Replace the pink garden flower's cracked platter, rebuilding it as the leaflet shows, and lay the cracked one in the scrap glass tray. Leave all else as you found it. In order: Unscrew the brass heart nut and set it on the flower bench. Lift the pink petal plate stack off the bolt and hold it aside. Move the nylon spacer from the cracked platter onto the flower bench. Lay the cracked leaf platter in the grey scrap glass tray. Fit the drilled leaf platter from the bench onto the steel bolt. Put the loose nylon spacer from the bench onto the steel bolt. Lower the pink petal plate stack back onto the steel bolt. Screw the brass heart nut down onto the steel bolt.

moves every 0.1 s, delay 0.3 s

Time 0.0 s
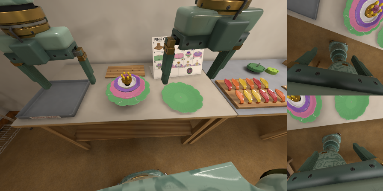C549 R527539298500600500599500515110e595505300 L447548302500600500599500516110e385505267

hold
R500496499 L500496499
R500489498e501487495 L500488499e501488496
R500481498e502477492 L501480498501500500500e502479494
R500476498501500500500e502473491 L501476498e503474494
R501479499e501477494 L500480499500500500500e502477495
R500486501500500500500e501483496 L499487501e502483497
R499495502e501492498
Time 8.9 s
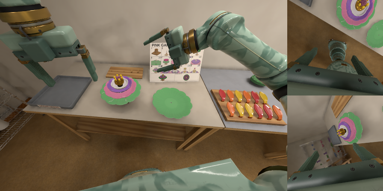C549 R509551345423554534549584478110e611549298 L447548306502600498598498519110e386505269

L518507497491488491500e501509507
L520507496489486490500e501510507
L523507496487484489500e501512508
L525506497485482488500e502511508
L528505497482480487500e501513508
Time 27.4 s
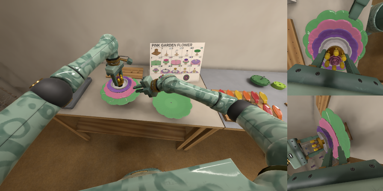C549 R488605352423554535549584478018e593579298 L460601365500600500481500402057e432552298

L500499499499438499500
L500499499499437499500
L501499499499437499500
L501499499499437499500
L501499499499438499500e497493501
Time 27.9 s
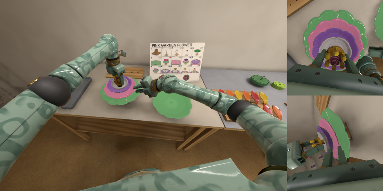C549 R488605352423554535549584478018e593579298 L460601365500600500586500449057e432551298

L501499499499438499500
L500499499499438499500
L500499499500437499500
L500499499500437499500
L500499500500437500500
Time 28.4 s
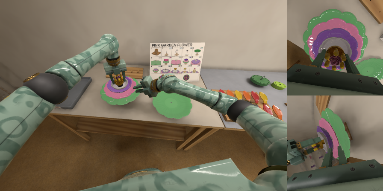C549 R488605352423554534549584478018e593579298 L460601365500600500589500546057e431548299

L500499500499447500500
L500499500500470500500
hold
hold
L500499499500500500500
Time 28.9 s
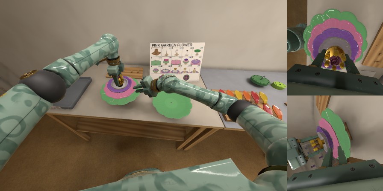C549 R488605352423554535549584478018e593579298 L460601365500600499502501600057e430547299

hold
hold
L500499499500500500513
hold
hold
hold
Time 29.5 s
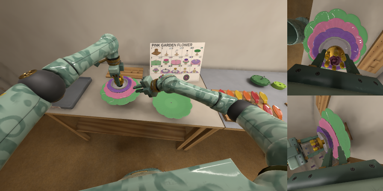C549 R488605352423554535549584478018e593579298 L460601365500600500493500600057e430547299

L500500500500509500500
L500500500500532500500
L500500499501552500500
L500499499501561500500
L500499500501563500500
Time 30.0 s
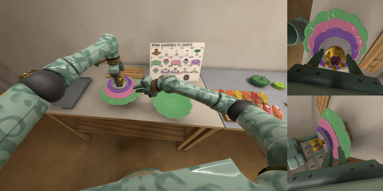C549 R488605352423554535549584478018e593579298 L460601365500600500503500600070e431547299

L500500500501563500500
L500500499501563500500
L500499499501562500500
L500499499501562501500
L500499500501562501500e502500500
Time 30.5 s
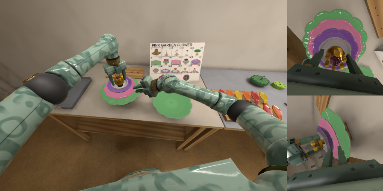C549 R488605352423554535549584478018e593579298 L460601365500600500584500554070e431549299

L500499500501563500500
L500499500500562500500
L500500499501562501500
L500500500501562501500
L500500500501563500500
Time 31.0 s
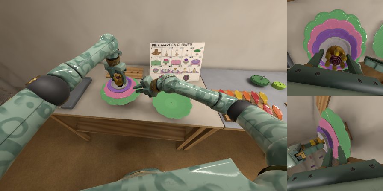C549 R488605352423554535549584478018e593579298 L459601365501600500585500447070e431551298

L500500499501563500500
L500499499501562500500
L500499500501562500500
L500499500501562500500
L500499499501563500500
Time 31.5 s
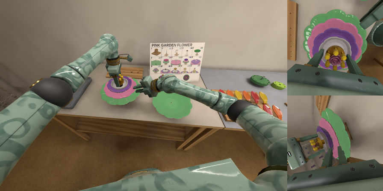C549 R488605352423554535549584478018e593579298 L460601365501600500479500402070e433553298

L500500499501563501500e499500500
L500500500501562501500
L500499500501562500500
L500499499501562500500
L500500499501553500500
